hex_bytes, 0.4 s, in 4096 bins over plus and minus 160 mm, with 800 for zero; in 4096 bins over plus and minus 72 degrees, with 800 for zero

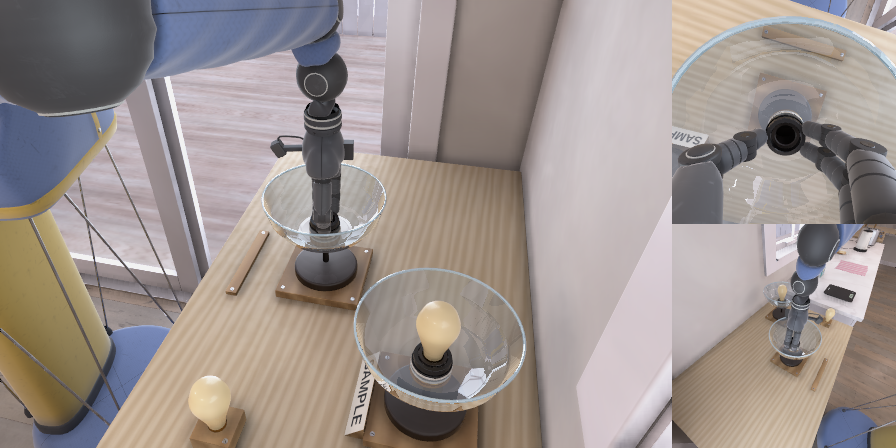R -26 559 719, -1 100 0, 4 0 100, 43, tips 0 -33 176, 15 33 178, -15 32 178. Base. Camera 713, -1 63 78, 100 1 0

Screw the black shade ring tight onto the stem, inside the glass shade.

8148058047F9804C87D0A800800800800800800800800800800800800
